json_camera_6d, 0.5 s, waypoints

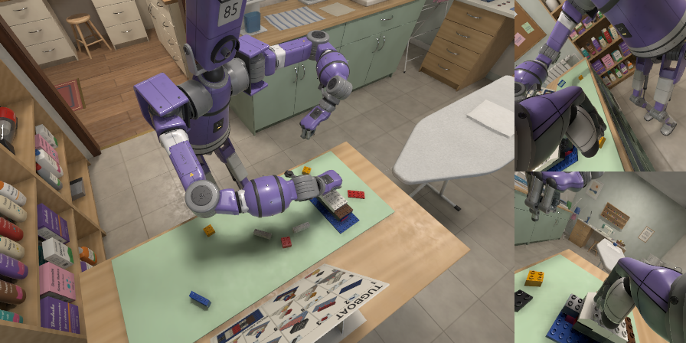R 259 59 928, 25 42 87, 80 -59 6, 0, tips 21 44 80, 18 46 124, 6 44 75, -10 40 67. L 203 -143 1029, 3 62 79, 84 -44 31, 0, tips 21 -44 80, 17 -47 124, 6 -44 75, -10 -40 66. Base. Camera 1729, -3 -62 -79
{"right": {"position": [0.259, 0.059, 0.928], "rotation": [-0.541, -0.687, 0.485, 0.804, -0.592, 0.058], "gripper": 0.000, "thumb": [0.021, 0.044, 0.080], "index": [0.018, 0.046, 0.124], "middle": [0.006, 0.044, 0.075], "ring": [-0.010, 0.040, 0.067]}, "left": {"position": [0.203, -0.143, 1.029], "rotation": [-0.538, -0.654, 0.532, 0.843, -0.440, 0.310], "gripper": 0.000, "thumb": [0.021, -0.044, 0.080], "index": [0.017, -0.047, 0.124], "middle": [0.006, -0.044, 0.075], "ring": [-0.010, -0.040, 0.066]}, "base": [0.000, 0.000, 0.000]}

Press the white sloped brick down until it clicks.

{"right": {"position": [0.259, 0.062, 0.930], "rotation": [-0.542, -0.687, 0.483, 0.795, -0.605, 0.032], "gripper": 0.000, "thumb": [0.022, 0.045, 0.081], "index": [0.017, 0.048, 0.124], "middle": [0.006, 0.043, 0.075], "ring": [-0.010, 0.040, 0.066]}, "left": {"position": [0.203, -0.143, 1.030], "rotation": [-0.538, -0.654, 0.532, 0.843, -0.441, 0.310], "gripper": 0.000, "thumb": [0.022, -0.044, 0.081], "index": [0.017, -0.048, 0.125], "middle": [0.006, -0.043, 0.075], "ring": [-0.010, -0.040, 0.066]}, "base": [0.000, 0.000, 0.000]}
